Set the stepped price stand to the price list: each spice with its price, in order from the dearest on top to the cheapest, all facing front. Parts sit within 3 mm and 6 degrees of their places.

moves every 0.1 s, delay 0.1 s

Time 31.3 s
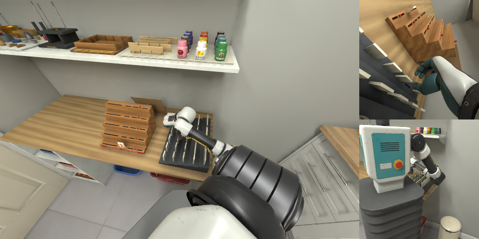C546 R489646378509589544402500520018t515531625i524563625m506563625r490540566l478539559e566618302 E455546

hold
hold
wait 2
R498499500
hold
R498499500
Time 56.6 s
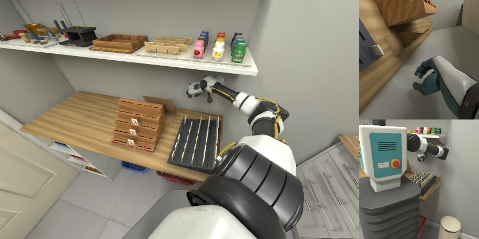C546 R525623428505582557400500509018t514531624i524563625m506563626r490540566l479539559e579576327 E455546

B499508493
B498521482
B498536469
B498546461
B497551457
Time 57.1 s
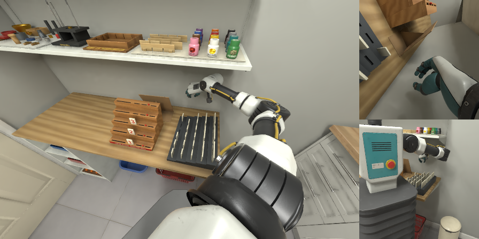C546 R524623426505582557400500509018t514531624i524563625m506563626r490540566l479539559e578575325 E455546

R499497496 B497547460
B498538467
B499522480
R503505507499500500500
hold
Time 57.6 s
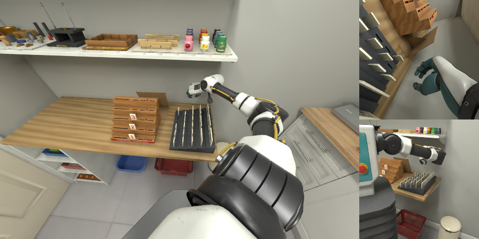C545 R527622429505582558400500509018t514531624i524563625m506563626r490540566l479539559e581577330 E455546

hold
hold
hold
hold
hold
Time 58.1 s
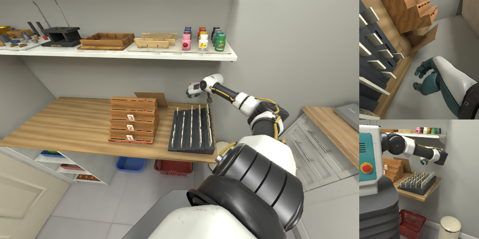C546 R525623427505582557400500509018t514531624i524563625m506563626r490540566l479539559e579576326 E455546

R501499499
hold
hold
hold
hold
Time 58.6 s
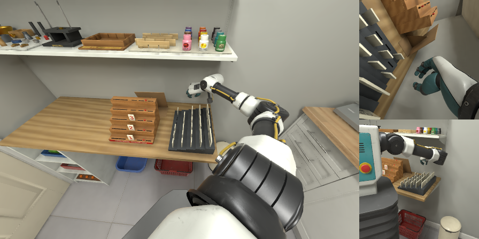C546 R525623427505582557400500509018t514531624i524563625m506563626r490540566l479539559e579576327 E455546

hold
R499501498
R500506498
R500514498
R500521498
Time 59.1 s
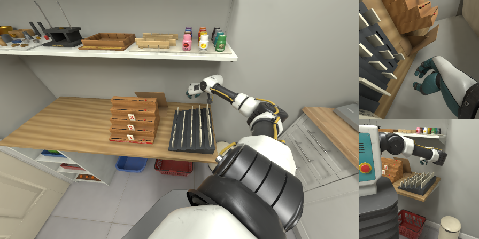C546 R525624427505582557400500509018t514531624i524563625m506563626r490540566l479539559e579577327 E455546

R499529498
R499532498
R499532498
R499527498
R499518499
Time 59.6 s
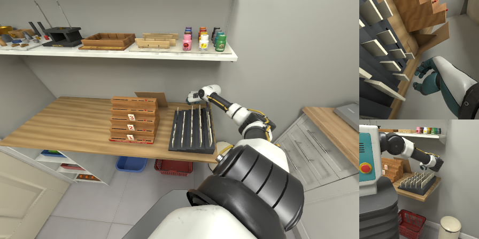C546 R525641427505582557400500509018t514531624i524563625m506563626r490540566l479539559e573590324 E455546

R500513498t501506500i500495500m500494500
R500513498
R500515498i500495500m500494500
R499512499t500505500i500495500m500494499
R499508499t500504500i500495500m500494499
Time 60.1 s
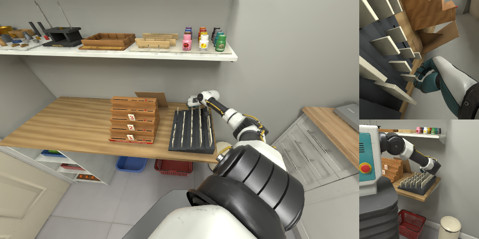C546 R526648427505582557400500509007t515536624i524558625m506557626r490540566l479539559e570595324 E455546

R499503499t500504500i500494500m500494500
Rt500502500m500499500
Rt501507498i499498499m500499499
Rt502512496i499497498m500497497r500500497l500501498
R500495499t502515495i498496498m500495497l501500497
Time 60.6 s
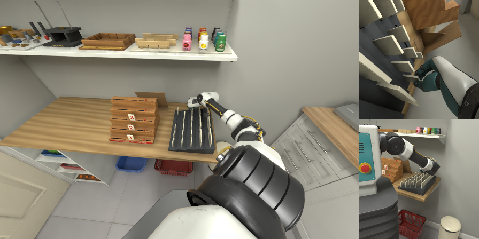C546 R526650427505582557400500509003t515538625i524555626m506555626r490540565l479539559e569596324 E455546

R499490498i499495498m500494497
R497483496t502512496r500500497l501500498
R494479493500498500500l500500498
R488476487500494500500r500500497l500500498
R480475480500489500500r499500497l500500498
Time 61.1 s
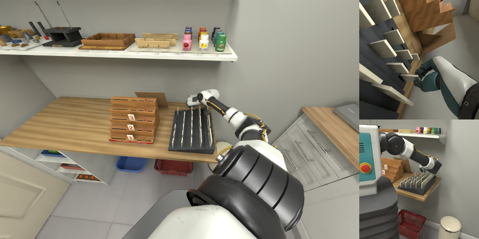C546 R524644426504582557400500507002t515539625i524555626m507555626r491540561l479539555e572593324 E455546

R472473473500484500500
R467473467500479500500r500501497l500501498
R463476464499477499500
R460479462499476499500
R458484461498475500500r499501499l500501499
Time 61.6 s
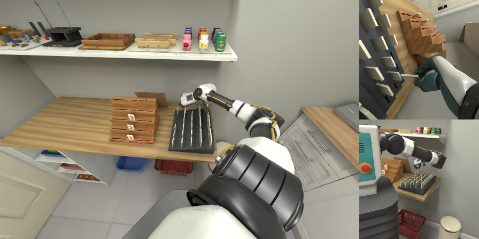C546 R508632412487582556403501476002t515539625i524555626m507555626r490541557l479540553e579583325 E455546

R458488460498475500500
R457493460498475500500
R456496461499475500500r500501499l500501499
R456499462499475501500
R455500463500475501500
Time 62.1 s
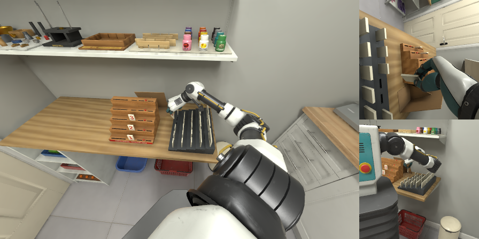C546 R487629392466583544422501438002t515539625i524555626m507555626r490542556l478541551e571591326 E455546

R455501465500476501500
R453502466500476501500
R451506469500477501500
R449509472500477500500
R450513476500479500500
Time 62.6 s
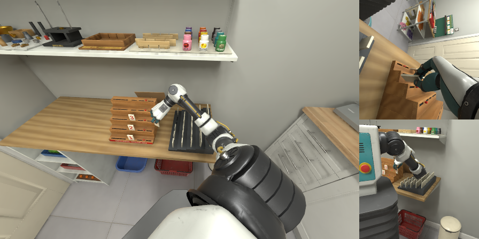C546 R463631375450582526453499412002t515539625i524555626m507555626r490542556l478542551e545608325 E455546

R449517478501479501500
R453522481501481501500
R458525484501483500500
R469526487500487499500
R479525491500491500500
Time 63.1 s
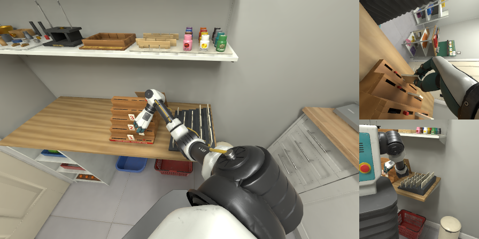C546 R440642365443582509485500401002t515539625i524555626m507555626r490542556l478542551e512612321 E455546

R490519495500495500500
R497512498
R500505499
hold
hold
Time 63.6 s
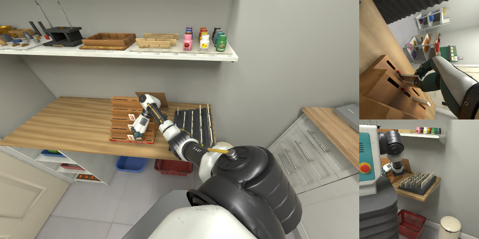C546 R436650364443582505491500400002t515539625i524555626m507555626r490542556l478542551e504610319 E455546

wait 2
R499499498500498499500
R499500498499498499500
R499500498
R500501498
R500502498
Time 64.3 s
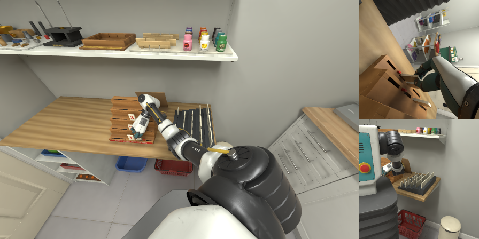C546 R436651363443582503493499400002t515539625i524555626m507555626r490542556l478542551e502609320 E455546

R501504498
R500504499
R500504499
R500504499
R500504498t503511496m499493497r500501500
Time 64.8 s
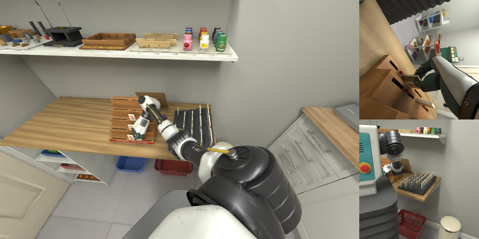C546 R436653363443582503493499400002t515539625i524555626m507555626r490542556l478542551e502609320 E455546

R500503498
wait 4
Rt502508498i499496499m499496498
Rt500502499i500499499m500499499
Rt500499500i500501500m500501500
Rt500497500i500504500m500504500
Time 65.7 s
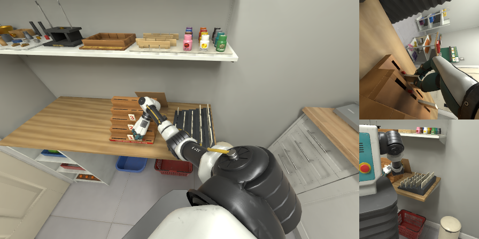C546 R436655363443582503493499400003t515538625i524555626m506555625r490543556l478542551e502609319 E455546

Rt500495500i500506500m500506500
Rt500495500m500506500r500500503l500500503
Rt500497500i500503500m500503500r500498506l501498505
Rr500496505l500499503
Rt500501500r500498505l501498505
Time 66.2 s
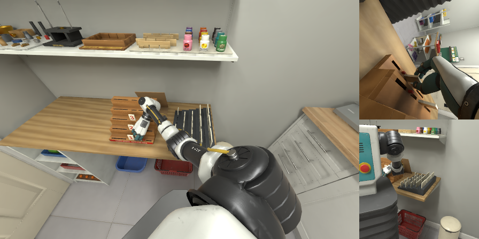C546 R436655363443582503493499400015t515532625i524561625m506561625r490543559l478541553e502609319 E455546

R500497498r500501503
Rr500501503
R500493498r500500502l500500502
R500488498
R501480499r500499501
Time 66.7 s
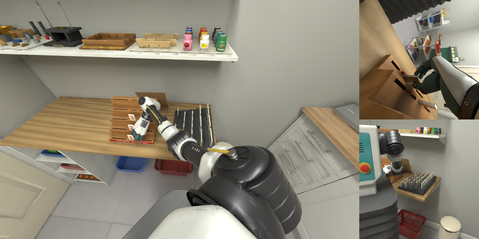C546 R436654363443582503493499400014t515533625i524561626m506561625r490541565l479539559e502609319 E455546

R504475500500501500500t500497500i499502500m500502500
R513472504500506500500r500500501
R523473508500511500500t500498500
R535474512500517500500i500501500
R543476516500521500500
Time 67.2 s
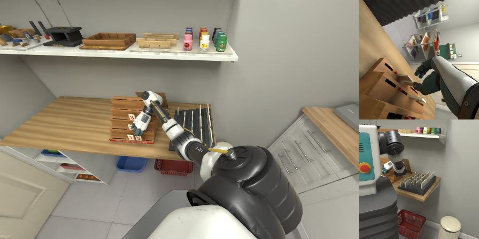C546 R442642366444582509482499402018t515530625i523563626m506563625r490540566l478539559e515612321 E455546

R548481519500525500500
R549487522500527500500
R548495524501530500500
R546500526501531500500
R545504527501532500500
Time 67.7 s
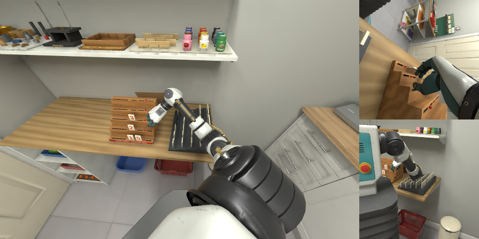C546 R466636378455583533440500420018t515530625i523563626m506563625r490540566l478539559e550610322 E455546

R544505528501533500500
R543507530501533500500
R542506532501532500500
R541505534501532500500
R541504535501531500500
